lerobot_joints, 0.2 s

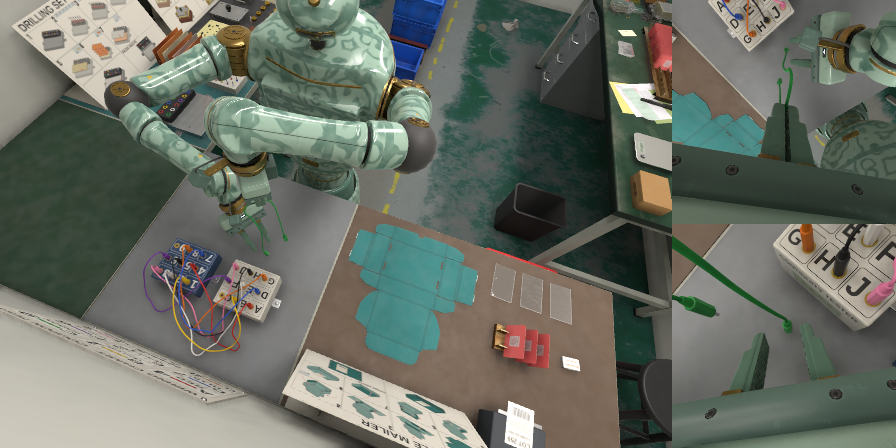R joints 103 32 -106 111 -120 49 -162, 498 -7 70, 24 51 -82, 83 -54 -9, 34. L joints 129 13 -91 78 -108 126 -26, 493 32 320, -1 0 -100, -77 -64 0, 2. Torso joints 258. Base. Camera 762 269 875, -44 -11 -89, -36 93 6
{"right_j1.pos": 103.0, "right_j2.pos": 31.9, "right_j3.pos": -106.1, "right_j4.pos": 111.3, "right_j5.pos": -119.7, "right_j6.pos": 49.3, "right_j7.pos": -161.6, "right_grip.pos": 31, "left_j1.pos": 129.5, "left_j2.pos": 12.8, "left_j3.pos": -90.8, "left_j4.pos": 78.3, "left_j5.pos": -107.8, "left_j6.pos": 125.6, "left_j7.pos": -26.4, "left_grip.pos": 2, "t1.pos": 257.6, "forward.pos": 0.0, "left.pos": 0.0, "turn_left.pos": 0.0}

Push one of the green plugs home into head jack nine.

{"right_j1.pos": 100.2, "right_j2.pos": 28.6, "right_j3.pos": -106.3, "right_j4.pos": 105.3, "right_j5.pos": -116.4, "right_j6.pos": 47.6, "right_j7.pos": -164.7, "right_grip.pos": 31, "left_j1.pos": 129.5, "left_j2.pos": 12.8, "left_j3.pos": -90.8, "left_j4.pos": 78.3, "left_j5.pos": -107.7, "left_j6.pos": 125.6, "left_j7.pos": -26.4, "left_grip.pos": 0, "t1.pos": 257.6, "forward.pos": 0.0, "left.pos": 0.0, "turn_left.pos": 0.0}
